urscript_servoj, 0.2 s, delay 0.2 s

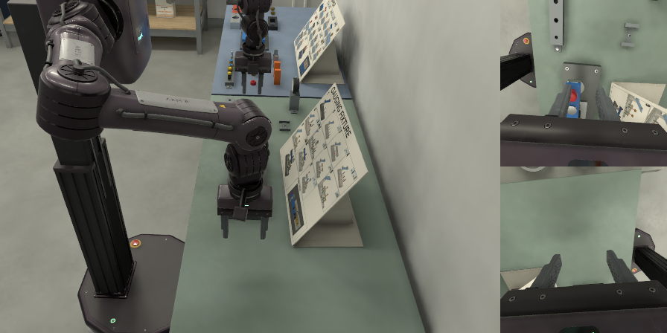R joints 111 76 -129 104 -71 0 26, 412 -417 1043, 0 0 -100, -100 0 0, 70. L joints 103 42 -117 114 -70 2 70, 416 169 1064, -1 1 -100, 100 0 -1, 38. Torso joints 902. Base. Camera 421 -1049 1754, 0 77 -64, 100 2 3
servoj([1.9405, 1.3262, -2.2569, 1.8080, -1.2325, 0.0048, 0.4491]) # right
rq_move(92) # right
servoj([1.7945, 0.7330, -2.0342, 1.9940, -1.2298, 0.0286, 1.2301]) # left
rq_move(167) # left
set_torso([0.902])
set_base([0.000, 0.000, 0.0000])

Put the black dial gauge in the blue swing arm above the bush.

servoj([1.9403, 1.3263, -2.2570, 1.8064, -1.2322, 0.0054, 0.4473]) # right
servoj([1.8290, 0.8266, -2.1211, 1.7444, -1.2024, 0.1101, 0.8946]) # left
